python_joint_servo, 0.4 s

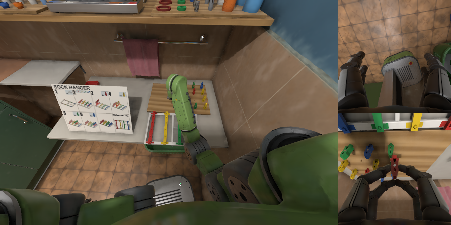R joints -11 2 44 87 119 130 61, 600 -156 933, 51 -13 -85, 25 97 0, 10, tips 19 -13 146, 18 14 146, -18 6 142, -18 -4 142. L joints 90 -48 56 86 39 -116 104, 83 440 684, 0 0 -100, 91 -42 0, 126, tips 18 74 147, 18 -74 147, -18 -74 147, -18 74 147. Torso joints 636. Base. Head -12 54. Camera 103 -14 1472, 57 -12 -81, -20 -98 0
right.servo_j([-0.188, 0.029, 0.776, 1.525, 2.081, 2.277, 1.066])
right.gripper.move(0.010)
right.move_thumb(0.019, -0.013, 0.146)
right.move_index(0.018, 0.014, 0.146)
right.move_middle(-0.018, 0.006, 0.142)
right.move_ring(-0.018, -0.004, 0.142)
left.servo_j([1.564, -0.836, 0.978, 1.506, 0.678, -2.023, 1.816])
left.gripper.move(0.126)
left.move_thumb(0.018, 0.074, 0.147)
left.move_index(0.018, -0.074, 0.147)
left.move_middle(-0.018, -0.074, 0.147)
left.move_ring(-0.018, 0.074, 0.147)
torso.move(0.636)
base.move(0.000, 0.000, 0.000)
head.move(-0.202, 0.949)

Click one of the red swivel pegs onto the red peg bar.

right.servo_j([-0.427, 0.037, 0.784, 1.497, 1.917, 2.351, 1.193])
right.gripper.move(0.000)
right.move_thumb(0.019, 0.012, 0.132)
right.move_index(0.018, -0.024, 0.124)
right.move_middle(-0.018, -0.019, 0.126)
right.move_ring(-0.018, 0.021, 0.126)
left.servo_j([1.564, -0.835, 0.978, 1.505, 0.678, -2.023, 1.816])
